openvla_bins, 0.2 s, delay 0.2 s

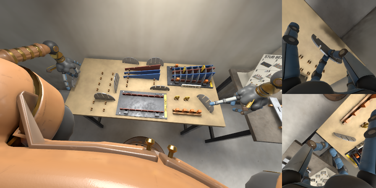R 572 76 699, 0 47 88, 6 -88 47, 14, tips 0 -17 179, 146 0 158, 0 17 179, -143 0 160. L -553 -151 947, 0 47 88, -100 -8 4, 0, tips 0 8 178, 125 0 173, 0 -10 178, -122 0 174. Base. Head 17 62. Camera 868, 0 -47 -88

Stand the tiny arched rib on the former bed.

128 128 128 128 128 128 20 128 128 128 128 128 128 128 128 128 128 128 128 156 130 103 128 128 128 0 128 124 125 126 128 129 128 133 122 128 128 128 128 128 128 128 128
